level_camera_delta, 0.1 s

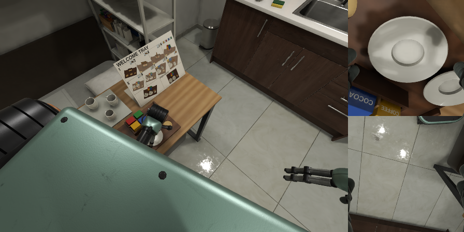R 409 462 19, 0 100 0, -89 0 46, 126, tips 0 -75 146, 12 74 147, -12 74 147. L -116 748 291, -21 98 1, -11 -1 -99, 121, tips 0 70 145, 12 -68 146, -12 -68 147. Base. Camera 802, 0 88 48, 100 0 0

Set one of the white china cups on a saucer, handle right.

R500500500 L500494500500500500497t500495500i500504500m500504500 B500500500
